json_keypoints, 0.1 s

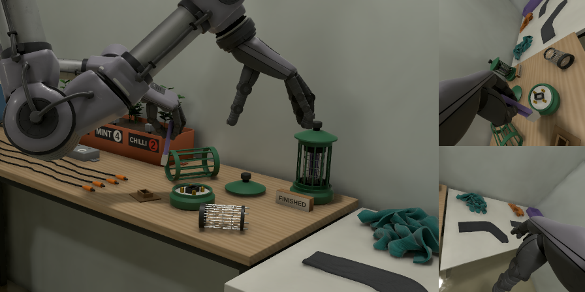R 452 -217 1140, 0 0 -100, 100 0 0, 96, tips 15 -12 123, 26 105 124, 5 106 125, -16 106 122, -40 102 103. L 314 346 975, 14 24 -96, -98 17 -10, 5, tips 15 -42 121, 22 -61 124, 5 -62 125, -12 -57 122, -30 -58 109. Base. Camera 239 -1232 1362, 13 96 -25, 99 -12 4
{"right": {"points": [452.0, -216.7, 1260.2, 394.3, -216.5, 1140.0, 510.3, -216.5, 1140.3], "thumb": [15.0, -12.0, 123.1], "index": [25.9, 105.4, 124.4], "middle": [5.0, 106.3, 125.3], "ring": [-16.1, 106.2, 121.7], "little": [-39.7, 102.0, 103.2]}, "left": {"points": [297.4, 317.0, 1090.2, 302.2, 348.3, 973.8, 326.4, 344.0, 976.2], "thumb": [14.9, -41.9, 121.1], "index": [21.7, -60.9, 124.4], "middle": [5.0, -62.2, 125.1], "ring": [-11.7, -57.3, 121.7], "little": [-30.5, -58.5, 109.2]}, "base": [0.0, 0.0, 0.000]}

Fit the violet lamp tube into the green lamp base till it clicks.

{"right": {"points": [452.0, -216.8, 1260.2, 394.3, -216.7, 1140.1, 510.3, -216.7, 1140.4]}, "left": {"points": [311.0, 311.5, 1096.2, 322.9, 340.9, 980.0, 341.7, 334.4, 982.0], "thumb": [20.0, -70.2, 104.8], "index": [19.8, -39.6, 115.2], "middle": [5.0, -48.9, 119.4], "ring": [-11.9, -57.3, 121.7], "little": [-30.9, -58.3, 109.2]}}
